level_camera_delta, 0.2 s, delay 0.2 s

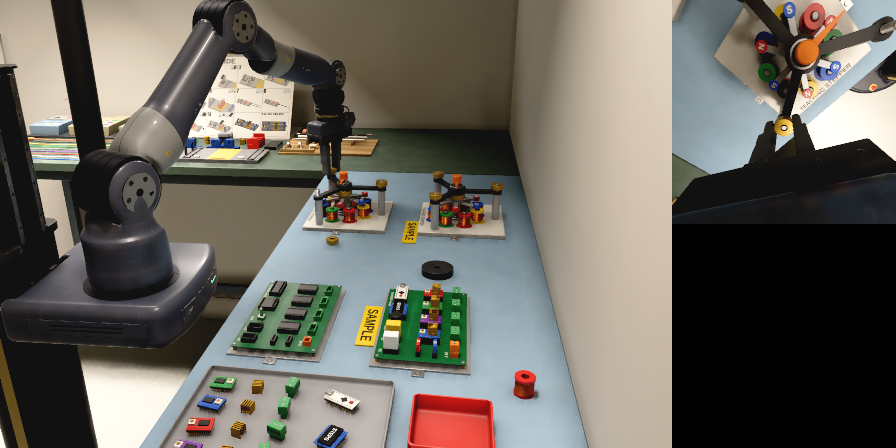R -24 445 1492, 1 100 0, -65 1 -76, 25. Base. Camera 540, -1 37 93, 100 3 0

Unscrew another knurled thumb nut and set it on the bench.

R500500500499389500475 B500500500
